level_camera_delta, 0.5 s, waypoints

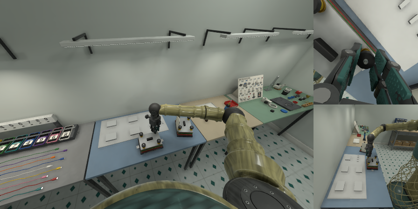R -14 719 543, 0 100 0, 66 0 75, 27. Base. Camera 830, 0 64 77, 100 0 0

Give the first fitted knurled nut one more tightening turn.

R500500499500563500491 B500500500
